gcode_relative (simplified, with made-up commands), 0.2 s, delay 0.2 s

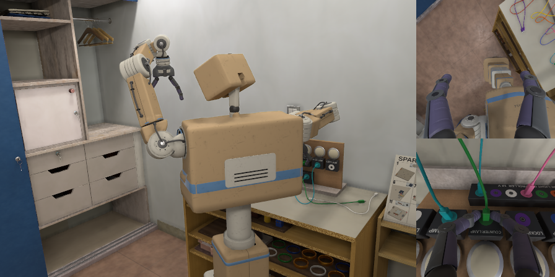R 427 -575 156, 27 -43 -86, 85 53 0, 16, tips 0 -17 145, 0 16 146. L 334 196 588, 15 0 -99, 0 -100 0, 126, tips 0 75 146, 0 -74 147. Base. Camera -1091 443 741, 93 -28 -23, -30 -95 -5

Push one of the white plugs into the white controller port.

T1 G91 G1 X-15.1 Y11.0 Z18.3 A3.4 B-0.8 C8.8 S23.7
T2 G91 G1 X-0.2 Y0.3 Z0.0
